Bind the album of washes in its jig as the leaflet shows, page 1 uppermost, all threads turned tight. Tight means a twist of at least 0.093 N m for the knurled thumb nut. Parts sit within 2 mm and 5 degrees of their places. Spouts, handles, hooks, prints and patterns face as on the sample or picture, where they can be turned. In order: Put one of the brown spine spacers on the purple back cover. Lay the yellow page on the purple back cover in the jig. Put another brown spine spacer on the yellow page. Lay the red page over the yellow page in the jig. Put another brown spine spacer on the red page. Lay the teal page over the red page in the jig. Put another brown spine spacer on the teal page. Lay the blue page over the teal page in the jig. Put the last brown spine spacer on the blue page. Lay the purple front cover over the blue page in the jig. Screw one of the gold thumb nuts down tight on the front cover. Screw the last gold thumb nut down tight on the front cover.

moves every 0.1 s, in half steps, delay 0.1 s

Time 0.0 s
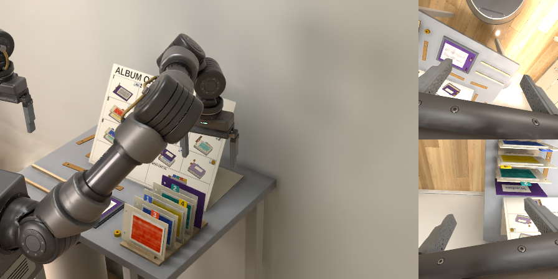C533 R495729576500600500407500536110e478658515 L376713591500600500407500536110e307641594

hold
B500500495
B501500484
B503500467
R503500497 B504500452
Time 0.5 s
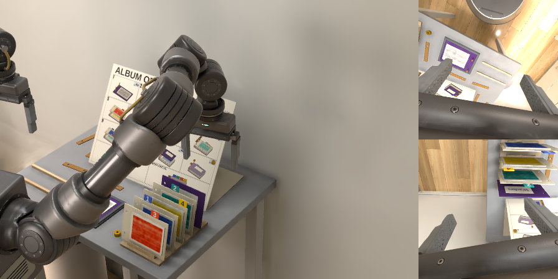C533 R496729572500600500408500539110e477658513 L378713591500600500408500539110e308641594

L504500499 B505500440
B506500432
R499500496 B506500429
B505500429
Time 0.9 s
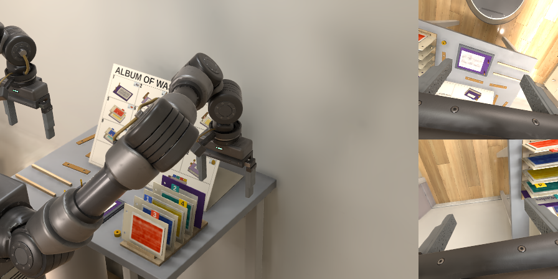C533 R505729545500600500416500555110e476658493 L392713585500600500416500555110e323641601

B505500434
B505500443
B504500456
R500500504 B502500470
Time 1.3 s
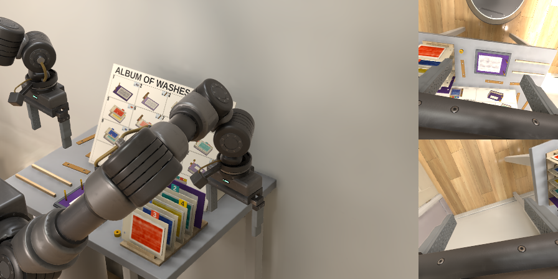C533 R508730517500600500428500569110e469658470 L404713578500600500428500569110e340641606

B501500486
R500498504
hold
L499500503
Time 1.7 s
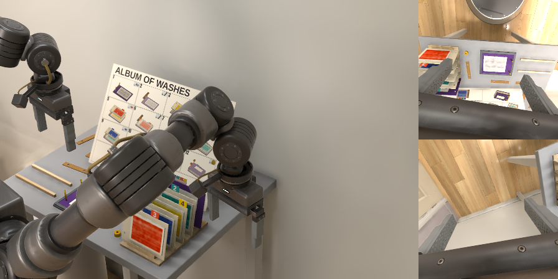C533 R508729512500600500431500572110e467658464 L407713576500600500431500572110e345641607

hold
hold
R500500500500500500460 L505510502498492501496
R500500500500500500460 L514524508496480501500
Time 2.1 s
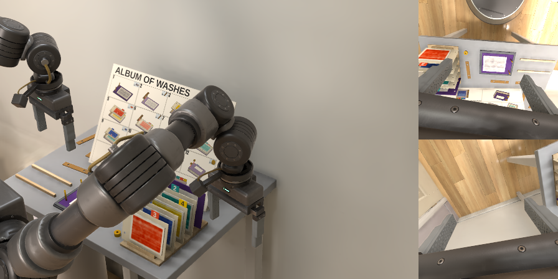C533 R508729512500600500431500572110e467658464 L406713576500600500430500572110e345641607

R501500502500500500460 L529546514495462504500
R500500500500500500460 L544564519491444505500
R500500500500500500460 L556582523489428504500
R500500500500500500460 L564596527487418505500
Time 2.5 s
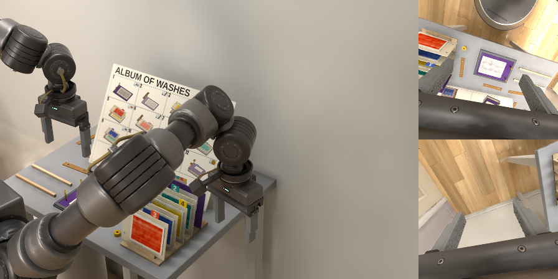C533 R508729512500600500431500572070e467658464 L413723579498600495412500548106e353646612

R499500503500500500460 L567602528486414503500
R501500502500500500472 L569602529486412501500
R500500500 L569600529484412498500
L572602530485412495500
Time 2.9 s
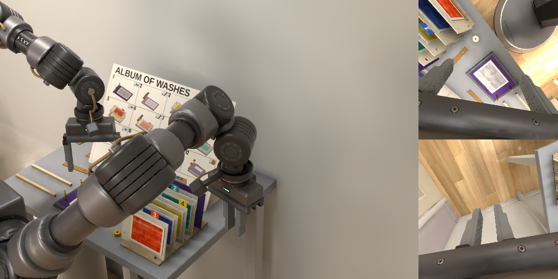C533 R508730513500600500431500572020e467658464 L426743584501599485400500491106e368662625

L572602532486412492500
L572598532487414490500
L567588528489420489500
L557576525492430490500
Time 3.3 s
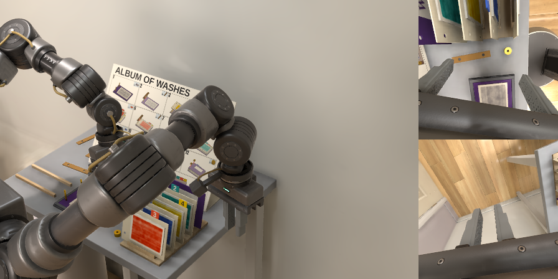C533 R508730513500600500431500572020e467658464 L441764590516597481423500436106e377681636

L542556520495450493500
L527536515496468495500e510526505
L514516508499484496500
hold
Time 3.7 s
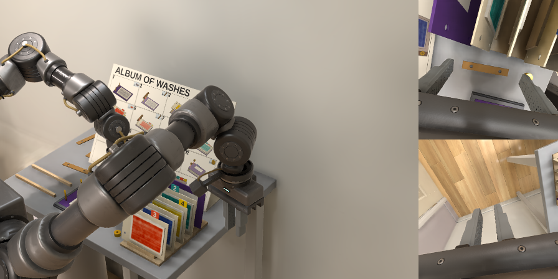C533 R508730512500600500431500572020e467658464 L448774594525595483447499415106e381691640

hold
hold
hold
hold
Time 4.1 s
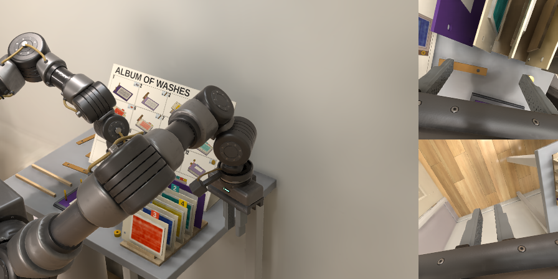C533 R508729512500600500431500572020e467658464 L449774594526595484448500415106e381691639

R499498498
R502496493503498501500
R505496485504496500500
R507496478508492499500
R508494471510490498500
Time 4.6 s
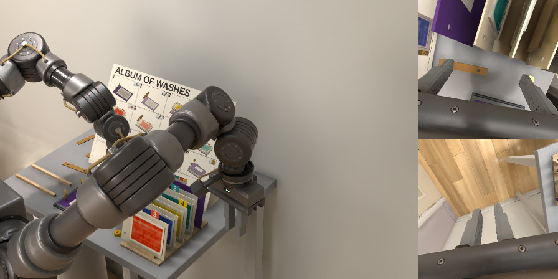C533 R509729511500600502430499571020e467658463 L449774594526595484448500415106e381691640

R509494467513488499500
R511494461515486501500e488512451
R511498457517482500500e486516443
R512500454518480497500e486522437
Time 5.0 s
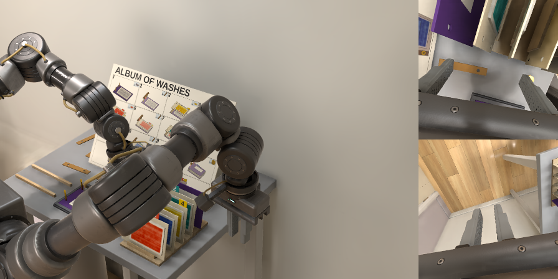C533 R511728505500599510424493565020e465661454 L449774594526595484448500415106e381691640

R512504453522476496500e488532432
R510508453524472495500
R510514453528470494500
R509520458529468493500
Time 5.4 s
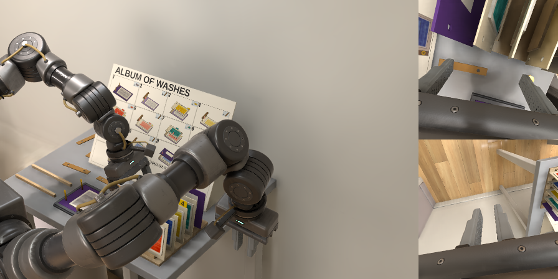C533 R513729496499597525414486550020e463667440 L449774594526595484448500415106e381691640

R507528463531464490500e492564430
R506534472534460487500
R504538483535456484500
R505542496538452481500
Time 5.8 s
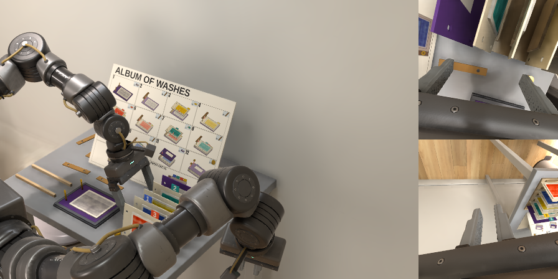C533 R514734488497589545404484524020e461680425 L449774594526595484448500415106e381691640

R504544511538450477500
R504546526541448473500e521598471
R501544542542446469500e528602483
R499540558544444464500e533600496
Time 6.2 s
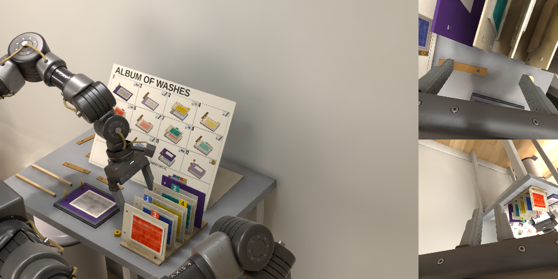C533 R515743489490575565401498488020e464699417 L449774594526595484448500415106e381691640

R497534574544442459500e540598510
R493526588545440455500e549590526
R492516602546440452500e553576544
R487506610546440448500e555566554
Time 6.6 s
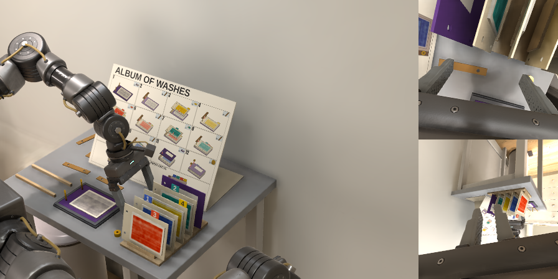C533 R515750503479557579417532455020e472718419 L449774594526595484448500415106e381691640

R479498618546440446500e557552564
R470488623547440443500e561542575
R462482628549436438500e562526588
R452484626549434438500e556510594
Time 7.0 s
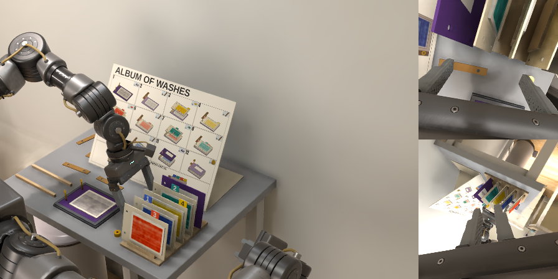C533 R511750525463542583457571444020e483729431 L449774594526595484448500415106e381691640

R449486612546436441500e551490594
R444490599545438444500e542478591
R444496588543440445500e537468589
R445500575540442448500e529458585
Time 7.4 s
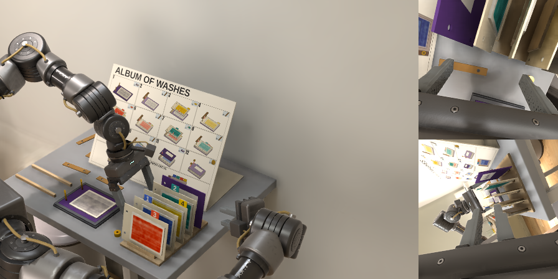C533 R501747549442536574514593466020e494729450 L449774594526595484448500415106e381691639

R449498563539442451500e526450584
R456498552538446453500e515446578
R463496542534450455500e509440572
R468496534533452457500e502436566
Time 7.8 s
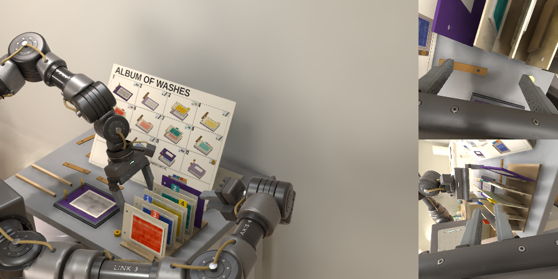C533 R491747562429540558552585504020e499719467 L449774594526595484448500415106e381691640

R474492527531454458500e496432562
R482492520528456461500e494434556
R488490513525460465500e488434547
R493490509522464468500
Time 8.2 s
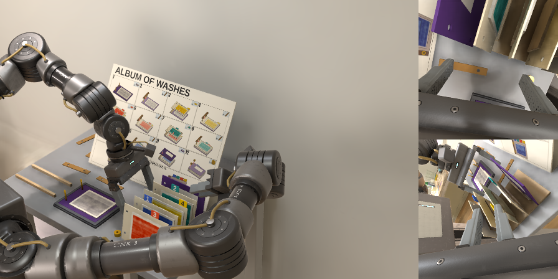C533 R486746568426551544567563540020e499706479 L449774594526595484448500415106e381691639

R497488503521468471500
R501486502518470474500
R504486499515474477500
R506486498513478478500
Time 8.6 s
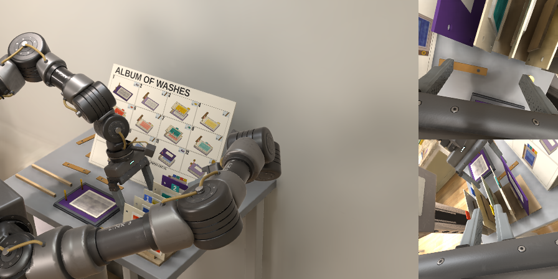C533 R485744569428560535565542563020e496695486 L449774594526595484448500415106e381691639

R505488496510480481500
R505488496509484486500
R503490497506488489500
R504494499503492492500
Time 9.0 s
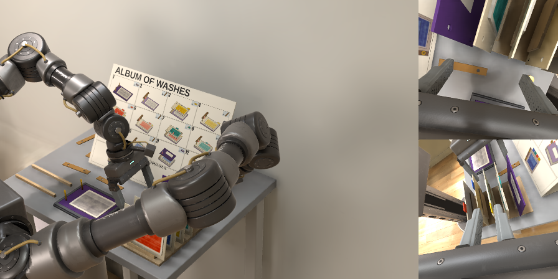C533 R487741569432567530560528575020e492687490 L449774594526595484448500415106e381691640

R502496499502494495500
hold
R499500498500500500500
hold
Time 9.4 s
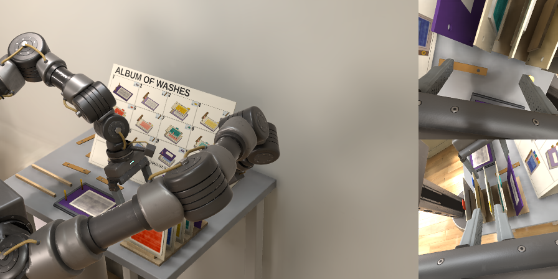C533 R487740568433569529558524578020e491684491 L449774594526595484448500415106e381691640

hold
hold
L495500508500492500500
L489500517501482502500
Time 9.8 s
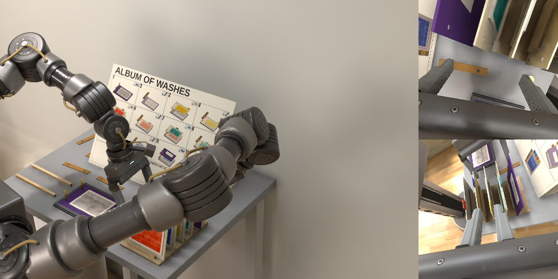C533 R487740568433569529558524578020e491685491 L449774594526595484448500415106e381691640

L480500531501464504500
L471500546501448504500
L459500561500430506500
L453500572501420508500
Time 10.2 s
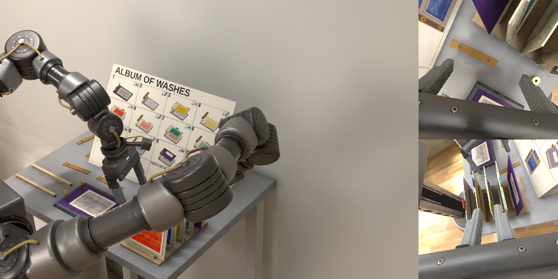C533 R487740568433568529558524578020e491685491 L444774601527596492474500404106e379691642

L450500575501414508500
L448500576499414509500
L449500573497414508500e473484515
L449500573497416508500e472470506
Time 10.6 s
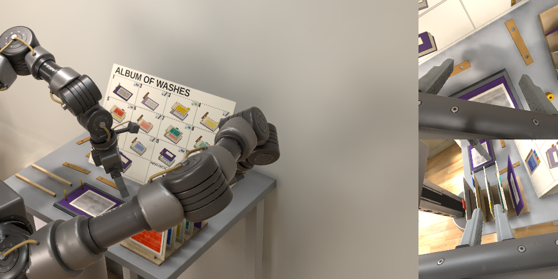C533 R487740568433568529558524578020e491685491 L434774616522597506531499405106e373690647

L453500566498424507500e474476506
L458500553498436507500e478480504
L470500539498452505500e485480499
L483500524499470503500e490482497
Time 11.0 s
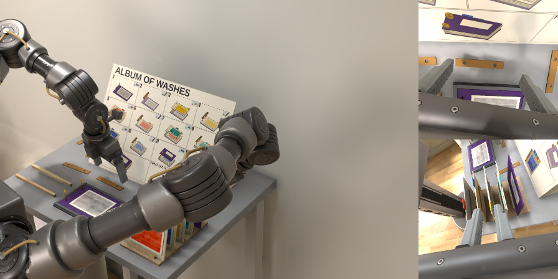C533 R487740568433568529558524578020e491685491 L425774628513598513573500432106e368686649

L492500512498486501500
R500500500
L500500500500500500500
hold
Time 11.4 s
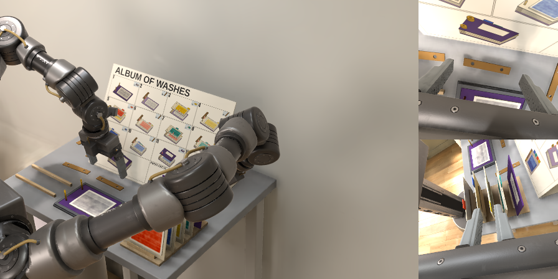C533 R487740568433568529558524578020e491684491 L424774631511599513579500439106e366684649

hold
hold
R496506501 L500506500
R492514501 L500516500
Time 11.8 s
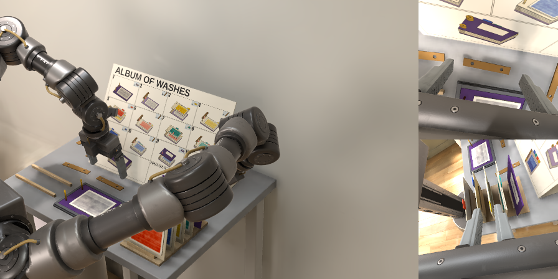C533 R487740568433569529558524578020e491684491 L424774631511598514579500439106e366684648

R484526502 L499530498
R477538502 L499540498
R472552505 L499542498
R465560505 L499538498
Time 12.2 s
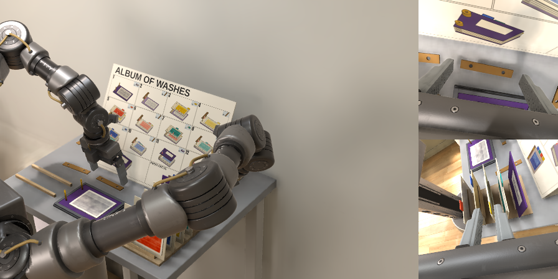C533 R484746569433569529558524578020e493688489 L424781630511598514579500439106e368687649

R464564506 L500526500
R464564506 L500516500
R467558504
R472548505
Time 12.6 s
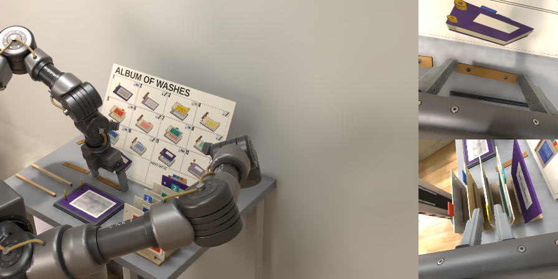C533 R477759570433569529558524578020e496696487 L424786630511598514579500439106e370691650

R482534503
R487520501
R494510500
hold
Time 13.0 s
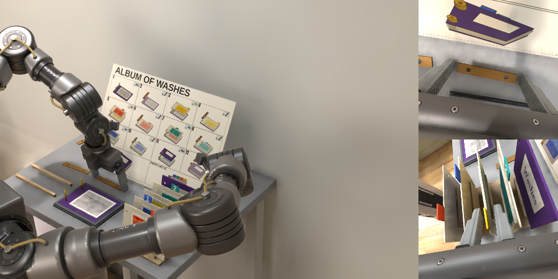C533 R473765570433568529558524578020e498701487 L424785630511598514579500439106e370691650

hold
R500498500500500500480 L500500500500498500487
hold
R500500500
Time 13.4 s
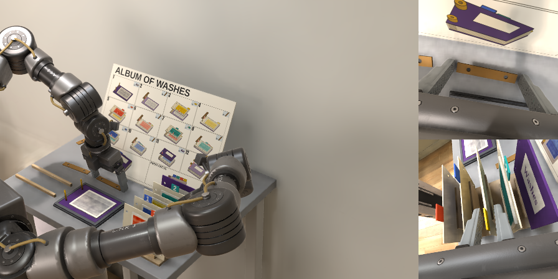C533 R473766570433568529558524578015e498702487 L424785630511598514579500439097e370691650

L498502501
hold
L498502501500500500497
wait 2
R501490504 L500492500
R504474505 L500478500
